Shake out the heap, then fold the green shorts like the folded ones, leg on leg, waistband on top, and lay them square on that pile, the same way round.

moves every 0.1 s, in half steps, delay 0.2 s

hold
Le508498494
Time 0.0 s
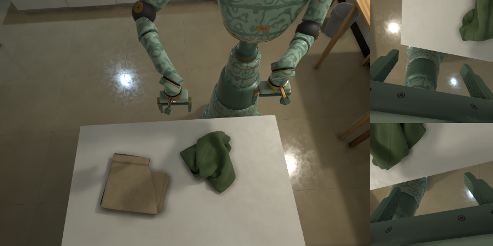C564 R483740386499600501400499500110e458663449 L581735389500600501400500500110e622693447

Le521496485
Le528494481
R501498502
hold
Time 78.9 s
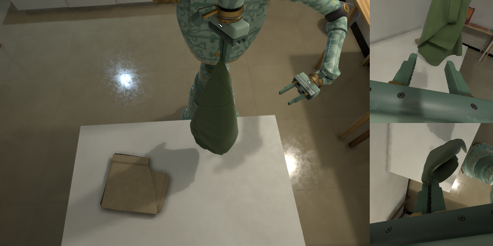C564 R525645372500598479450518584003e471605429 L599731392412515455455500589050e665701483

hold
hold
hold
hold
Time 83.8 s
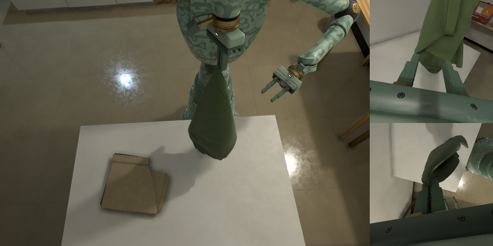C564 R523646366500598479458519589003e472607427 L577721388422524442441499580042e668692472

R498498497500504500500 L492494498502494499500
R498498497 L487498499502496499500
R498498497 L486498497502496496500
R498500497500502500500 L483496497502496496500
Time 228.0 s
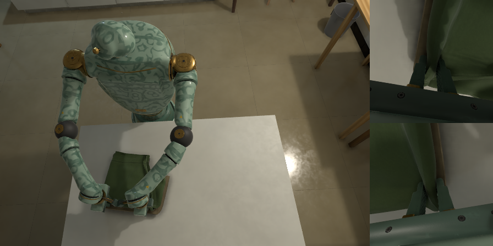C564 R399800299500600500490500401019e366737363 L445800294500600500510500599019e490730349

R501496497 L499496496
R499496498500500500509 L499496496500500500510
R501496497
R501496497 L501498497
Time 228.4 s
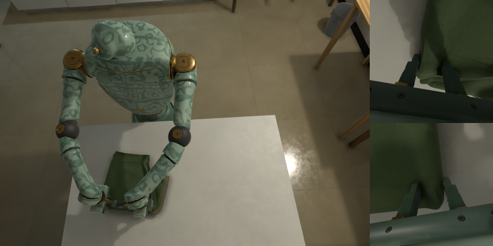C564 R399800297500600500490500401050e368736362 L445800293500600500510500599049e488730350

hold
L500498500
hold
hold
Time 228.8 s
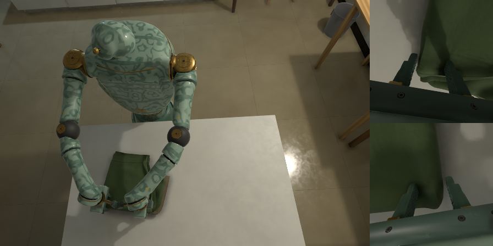C564 R399799297500600500490500401050e369736362 L445799292500600500510500599050e487730350

R498492501 L500490500
R498482501 L500482500
R501470502 L499470503
R501460502 L498460504
R501448504 L501448504
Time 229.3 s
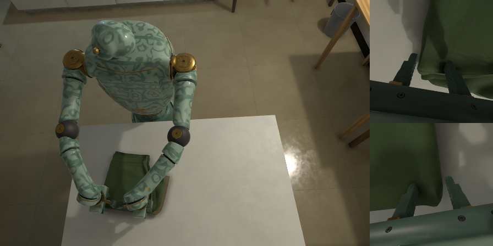C564 R399797297500600500490500401050e368735362 L445797292500600500510500599049e487729349

R499440506500502500503 L501440504500500500503
R500438507 L501438509e518458497
R500440510500500500503 L502440510500500500503
R497442514 L505442514
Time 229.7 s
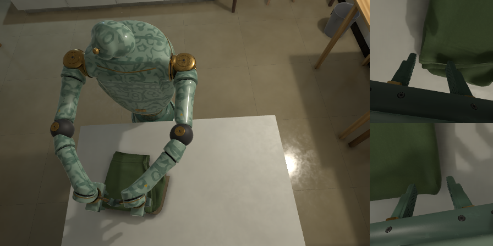C564 R399786297500600500489500401053e365731361 L445786293500600500510500599052e490724349

R495444518500500500503 L504444517500500500503
R496446522 L506446523
R495448528500500500503 L508446526500500500503
R494448533 L512446531
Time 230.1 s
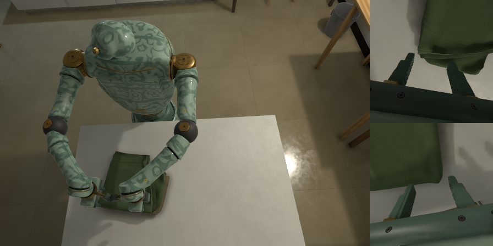C564 R399774300500600499489499401059e360725361 L446774295500600500510500599058e495716348

R492448537501500502503 L514448534500500500503
R492448542 L513450540
R490452546502500499503 L515452543502500499503
R488454550502500499500 L517452546
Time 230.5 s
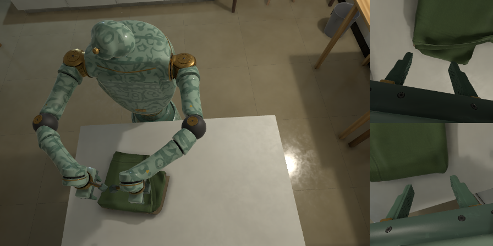C564 R397764307499600499489499401065e353720363 L448764302500600499510501599064e502709349

R486454554502500499503 L520454550503500501503
R488456560 L522456556
R487458562501500502503 L524458559500500500504
R485458566 L525460561500500500500
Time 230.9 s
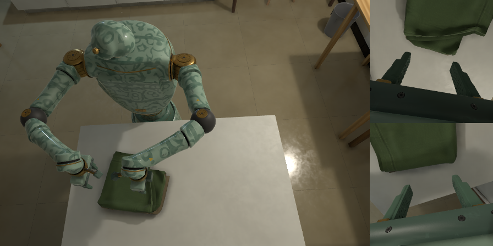C564 R395754317500600499489499401071e344714366 L452754311500600500510500599070e511702352

R486460571503500501504 L526462565502500499503
R484464575 L528464568
R484466575 L528466568
R483472567 L526472562
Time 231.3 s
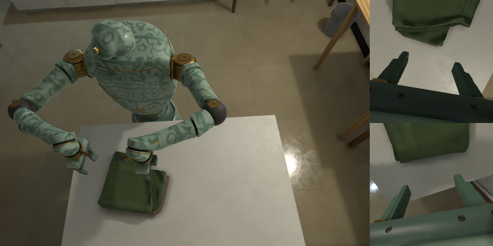C564 R392746331500600499489499401078e335706371 L457746324500600499510501599077e520695357

R487480555 L521478551
R491486540 L515486536
R494490526500500500503 L509492523503500501503
R497496514 L505496514
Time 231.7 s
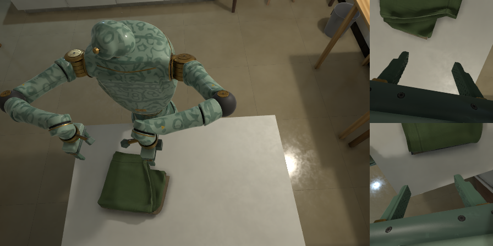C564 R389741343500600499489499401078e327701377 L461741335500600499510501599077e528690362

L502498506500500500500
hold
hold
hold
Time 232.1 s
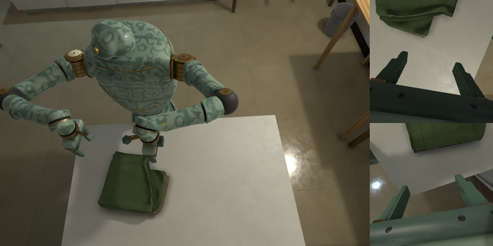C564 R388740346500600499489499401081e325699379 L463740338500600500510500599080e530689364

hold
hold
hold
hold
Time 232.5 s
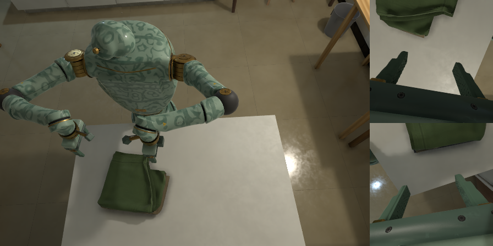C564 R388740346500600499489499401081e325699379 L463740338500600500510500599080e530689364

hold
hold
hold
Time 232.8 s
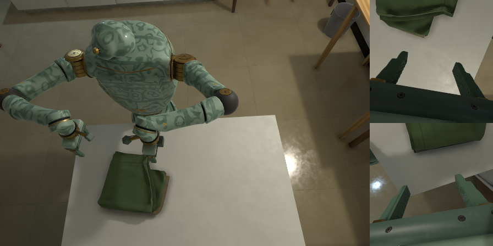C564 R388740346500600499489499401081e325699379 L463740338500600500510500599080e530689364

hold
hold
hold
hold
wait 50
done
